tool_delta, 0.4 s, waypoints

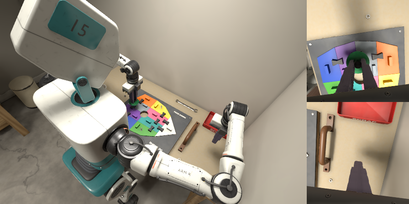R 358 745 381, 0 100 -1, 82 0 -58, 0. L -87 778 667, -1 100 0, 58 1 82, 19. Base. Camera 882, 4 76 64, 100 -5 0

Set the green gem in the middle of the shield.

R500500500500500500501 L417499521500499500482
